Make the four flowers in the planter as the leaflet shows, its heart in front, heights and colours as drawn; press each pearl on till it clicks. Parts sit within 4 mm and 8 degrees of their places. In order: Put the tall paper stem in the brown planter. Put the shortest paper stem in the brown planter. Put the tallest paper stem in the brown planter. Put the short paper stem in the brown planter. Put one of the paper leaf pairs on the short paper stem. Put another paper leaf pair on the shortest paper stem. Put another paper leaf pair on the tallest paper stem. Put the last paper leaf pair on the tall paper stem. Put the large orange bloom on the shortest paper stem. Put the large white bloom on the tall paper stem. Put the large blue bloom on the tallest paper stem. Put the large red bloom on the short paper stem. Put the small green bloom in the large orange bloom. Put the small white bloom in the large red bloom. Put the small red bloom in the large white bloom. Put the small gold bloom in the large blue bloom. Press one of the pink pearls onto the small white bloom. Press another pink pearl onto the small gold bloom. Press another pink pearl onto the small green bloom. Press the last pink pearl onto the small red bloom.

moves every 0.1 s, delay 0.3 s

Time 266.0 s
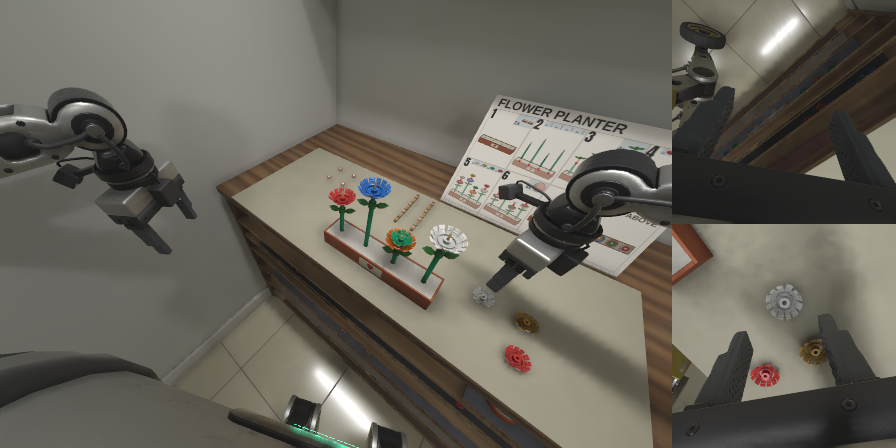C547 R573596302500600500586500552055e617521249 L419584323500600500511500599078e370529269

R500506501
R500502500
hold
hold
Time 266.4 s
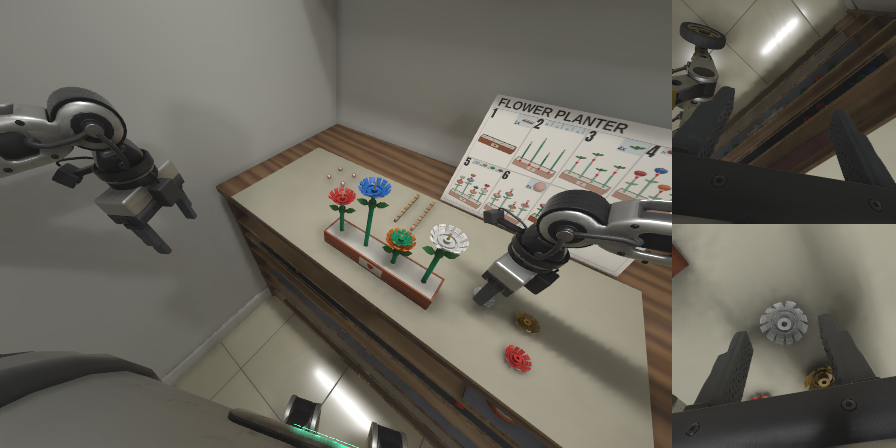C547 R573608302500600500586500551055e616525251 L419584323500600500511500599078e370529269

R500505500500498500500
R500511500500496500500
R500511500
R500507500
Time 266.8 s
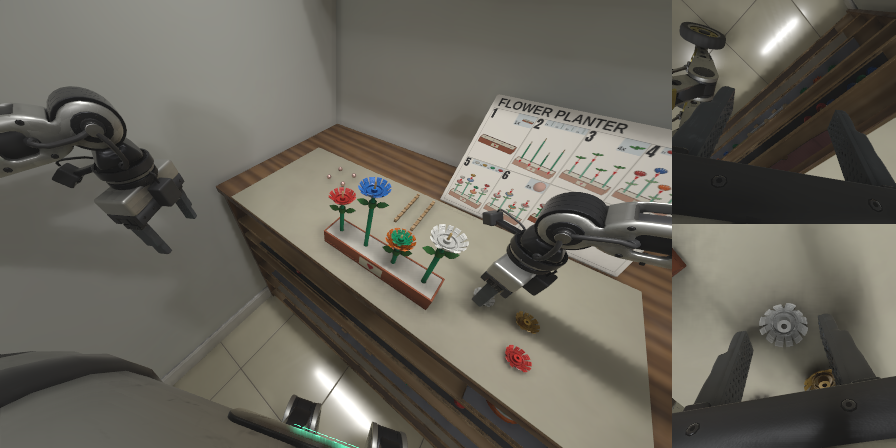C547 R573608302500600500586500552055e616525251 L419584323500600500511500599078e370529269

R500503500500499500500
hold
hold
R500500500500500500480
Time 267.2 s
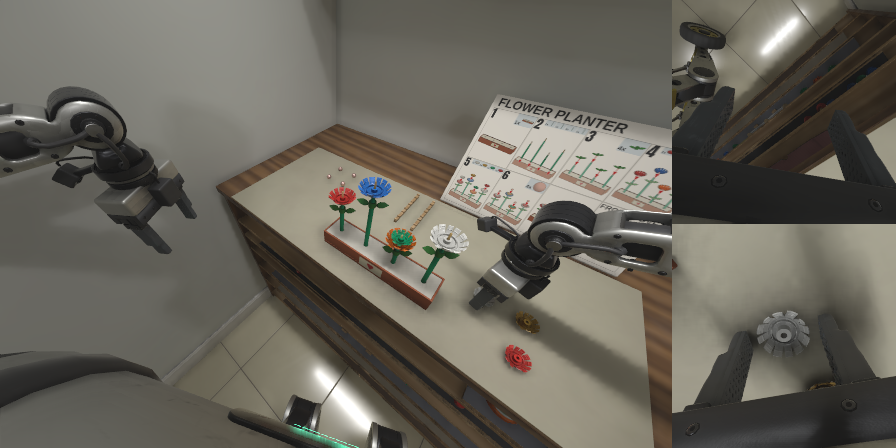C547 R573612302500600500584500554055e616527252 L419584323500600500511500599078e370529269

hold
hold
hold
R500498500
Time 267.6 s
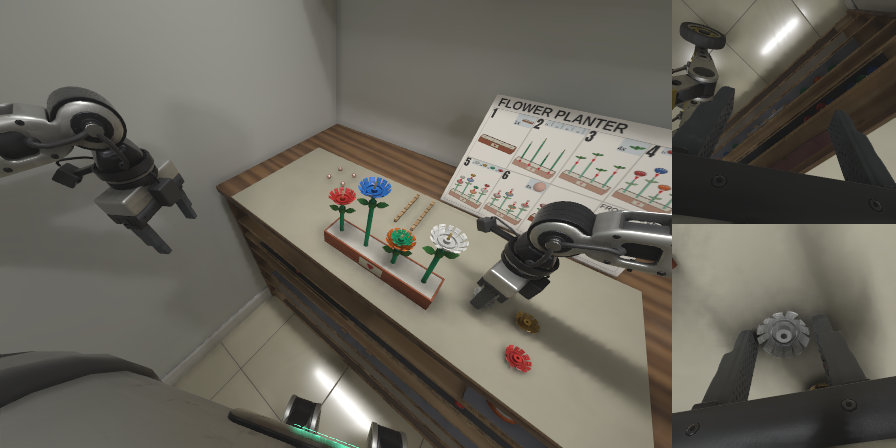C547 R573613302500600500584500555040e616527252 L419584323500600500511500599078e370529269

R500488500
R500476500
R500462500
R500452501
R497450503e500478495
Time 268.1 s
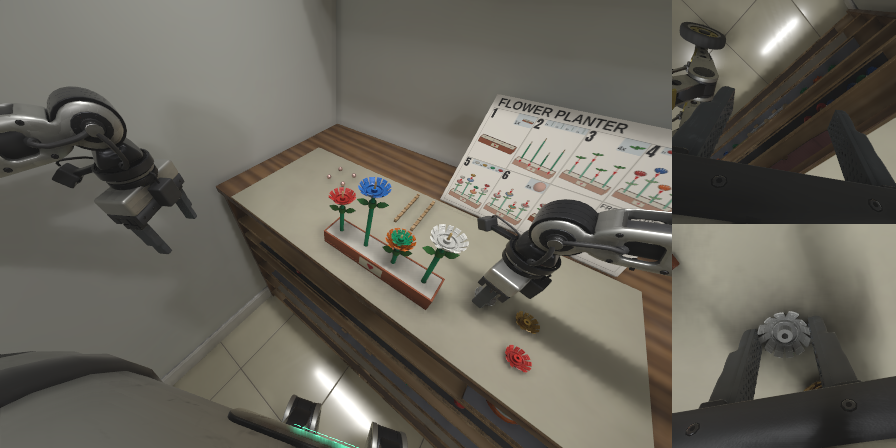C547 R573610302500600500584500555040e616527252 L419584323500600500511500599078e370529269

R494454506e496478502
R488462512
R482469519
R476477526
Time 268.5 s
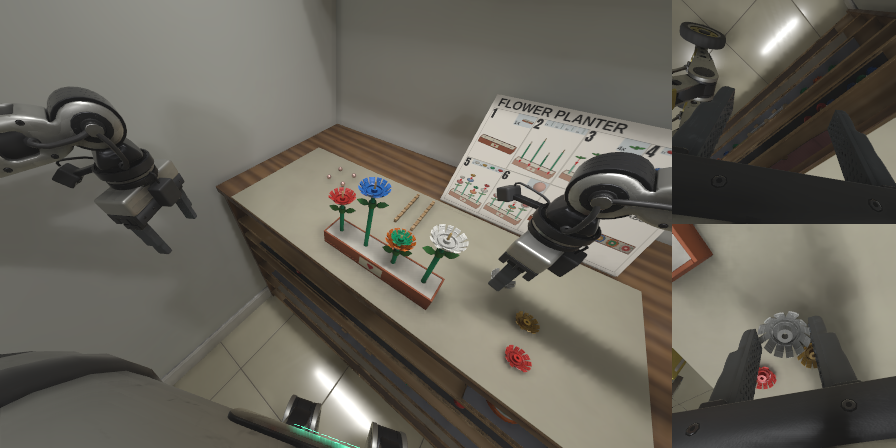C547 R573592303500600501584500555040e617519248 L419584323500600500511500599078e370529269

R471483532
R467489536
R465492539
R464493539501499500500
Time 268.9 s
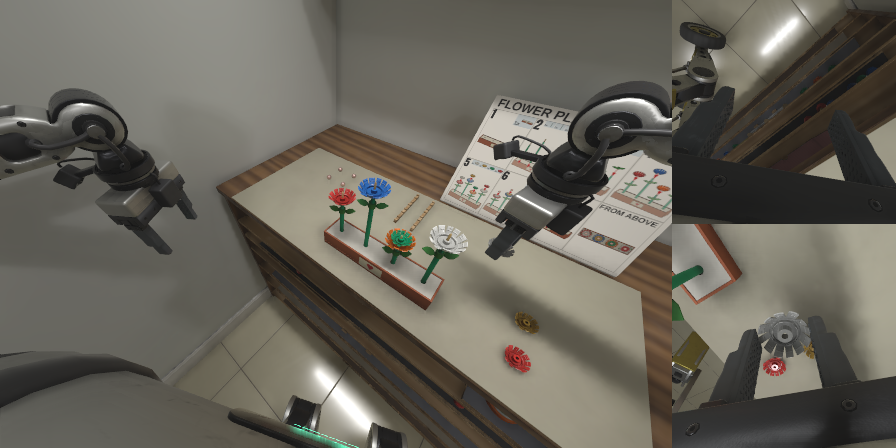C547 R565578311500600500584500555040e612513256 L419584323500600500511500599078e370529269

R463492539
R463492539
R464493540e452499529
R464493540
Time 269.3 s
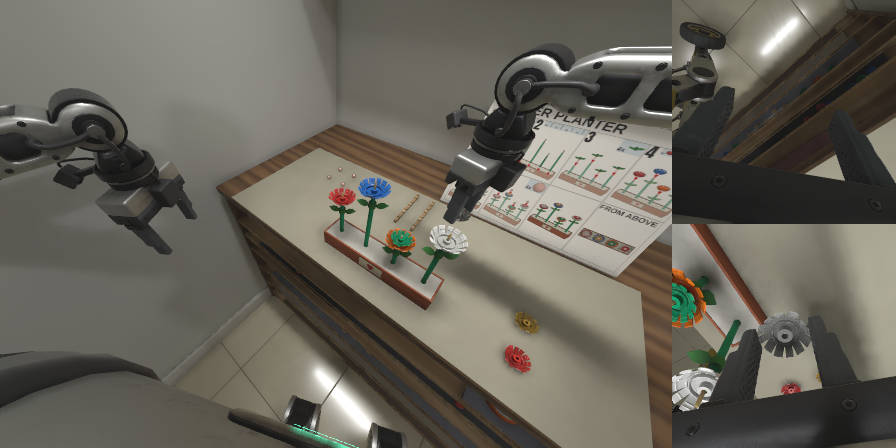C547 R550573327500600500583500555040e598511273 L419584323500600500511500599078e370529269

R465492539
R466493535
R468494531
R468495520
